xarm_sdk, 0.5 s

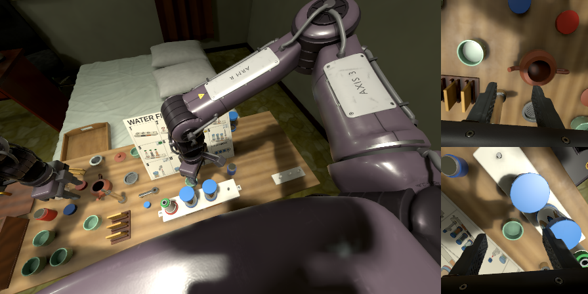R 360 -14 969, 0 0 -100, -82 58 0, 70. L 447 421 931, 0 0 -100, 100 0 0, 44. Base. Camera 122 -19 1482, 51 -17 -84, -31 -95 0
right.set_servo_cartesian([359.7, -13.9, 968.5, 179.9, -0.1, -125.2])
right.set_gripper_position(544)
left.set_servo_cartesian([446.7, 421.1, 930.6, -179.9, 0.0, 90.1])
left.set_gripper_position(343)
base.move(0.0, 0.0, 0.0)

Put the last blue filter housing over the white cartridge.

right.set_servo_cartesian([427.6, -110.3, 985.3, 179.9, -0.1, -117.0])
right.set_gripper_position(560)
left.set_servo_cartesian([446.6, 421.6, 930.8, -179.8, -0.1, 90.1])
base.move(-0.1, 0.0, 0.0)
